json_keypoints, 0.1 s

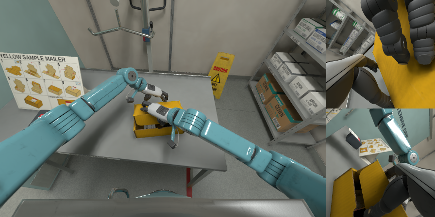R 437 46 981, 38 25 -89, 49 76 42, 94, tips 15 -6 123, 21 104 125, 4 104 125. L 566 43 927, 14 1 -99, -15 99 -1, 95, tips 16 5 124, 21 -106 124, 4 -104 125. Base. Head 0 52. Camera 114 0 1452, 61 0 -79, 0 -100 0
{"right": {"points": [391.4, 16.4, 1088.3, 409.4, 2.1, 957.3, 465.5, 89.5, 1005.5], "thumb": [14.9, -5.7, 123.4], "index": [21.0, 104.0, 124.8], "middle": [4.0, 103.5, 125.4]}, "left": {"points": [549.2, 40.8, 1045.6, 557.0, 99.5, 926.4, 574.2, -14.3, 927.0], "thumb": [15.7, 5.0, 124.2], "index": [21.3, -106.2, 124.0], "middle": [3.6, -104.1, 125.1]}, "base": [0.0, 0.0, 0.000], "head": [-0.001, 0.909]}

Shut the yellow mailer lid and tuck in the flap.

{"right": {"points": [401.5, 29.0, 1087.2, 409.6, 1.9, 957.9, 469.0, 90.4, 991.4], "thumb": [12.8, -3.9, 123.5], "index": [21.0, 104.0, 125.1], "middle": [4.0, 103.6, 125.4]}, "left": {"points": [547.4, 40.4, 1044.0, 555.4, 99.0, 924.8, 571.8, -14.8, 925.4], "thumb": [16.7, 5.0, 124.2], "index": [23.2, -110.4, 121.9], "middle": [3.6, -104.3, 125.1]}, "base": [0.1, 0.1, 0.000]}
